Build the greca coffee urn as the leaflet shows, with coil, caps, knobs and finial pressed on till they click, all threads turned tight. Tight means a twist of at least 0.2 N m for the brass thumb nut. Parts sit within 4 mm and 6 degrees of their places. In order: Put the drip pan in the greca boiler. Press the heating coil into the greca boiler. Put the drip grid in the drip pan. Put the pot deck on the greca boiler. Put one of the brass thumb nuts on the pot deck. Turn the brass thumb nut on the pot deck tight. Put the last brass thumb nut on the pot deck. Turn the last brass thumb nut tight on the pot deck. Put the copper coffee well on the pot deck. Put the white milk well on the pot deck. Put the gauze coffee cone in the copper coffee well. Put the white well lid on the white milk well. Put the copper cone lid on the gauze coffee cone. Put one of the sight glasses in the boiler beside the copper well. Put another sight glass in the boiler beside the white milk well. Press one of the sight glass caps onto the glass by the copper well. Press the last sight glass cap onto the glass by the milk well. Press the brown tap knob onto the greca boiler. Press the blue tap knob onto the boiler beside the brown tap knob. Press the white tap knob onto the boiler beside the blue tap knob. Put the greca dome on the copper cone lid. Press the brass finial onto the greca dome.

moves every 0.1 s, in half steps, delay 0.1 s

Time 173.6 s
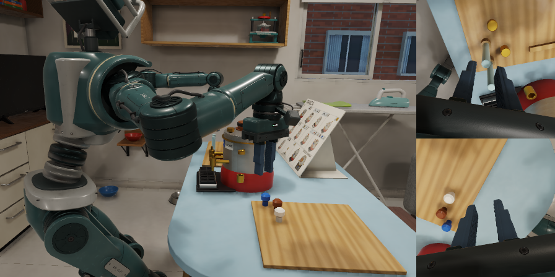C513 R533558423500600500421500438024e485522367 L508567579500600501587501451026e434517593

L500518500
L502536501
L502540501
L501534498
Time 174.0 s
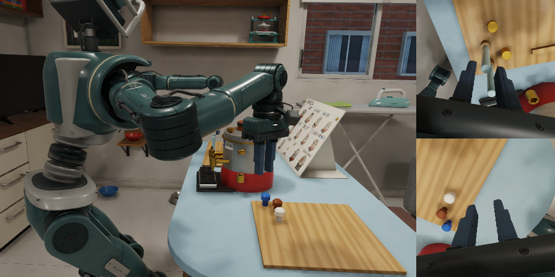C513 R533558423500600500421500438024e485522368 L508572579500600501587501451026e434519593

L501520498
hold
hold
L500500500500498500484
hold
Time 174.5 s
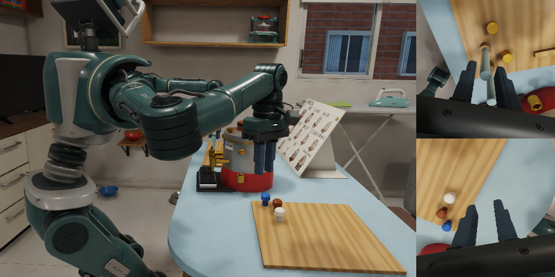C513 R533558423500600500421500438024e486522368 L508576579500600501587501451026e434522593

L500500500500500500500
hold
hold
hold
L500476500
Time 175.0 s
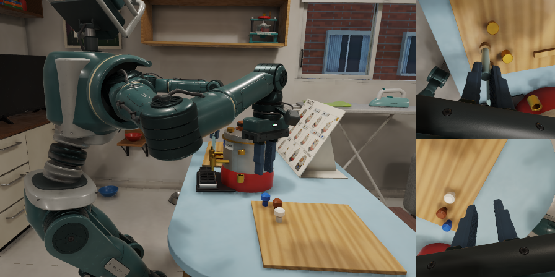C513 R533558423500600500421500438024e486522368 L508576579500600501587501451013e434522593

L500448500
L500420500
L501402498
L506394487500496500500
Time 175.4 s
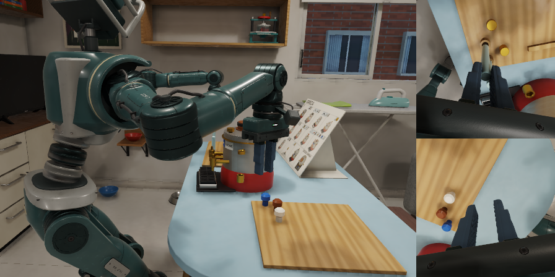C513 R533558423500600500421500438024e486522368 L508563579500600501587500451013e435517593

L514400471500490500500e522444478
L528414447500482500500e537448461
L540430428499476502500e548456444
L546446416499470502500
